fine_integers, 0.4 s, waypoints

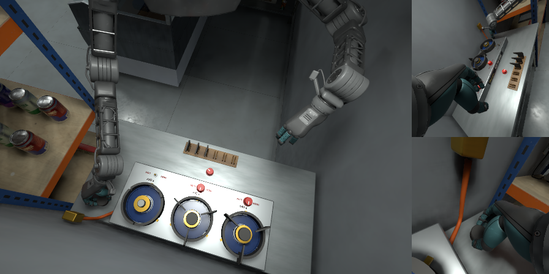R 610 -404 60, 26 5 -96, 17 -99 0, 36, tips 15 21 124, 23 71 125, 5 71 125, -10 43 55. L 486 286 313, 3 7 -100, -52 85 5, 36, tips 15 -22 124, 24 -72 126, 7 -72 126, -10 -40 66. Base. Camera 744 -35 917, -41 7 -91, 8 100 4
61030,-40393,5977,-30767,-2554,-4132,3566,1546,2068,12439,2329,7134,12547,513,7136,12524,-996,4315,5547,48578,28612,31306,-8289,29790,986,3574,1482,-2154,12447,2422,-7212,12582,668,-7244,12562,-986,-4050,6562,0,0,0

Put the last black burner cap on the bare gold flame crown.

60979,-40439,6175,-30766,-2553,-4131,2095,1923,5651,11145,2187,5222,12049,515,5468,11929,-994,4347,5537,48592,28626,31411,-8288,29786,993,3540,1478,-2086,12445,2419,-7217,12580,664,-7150,12563,-984,-4050,6572,-3,0,-1
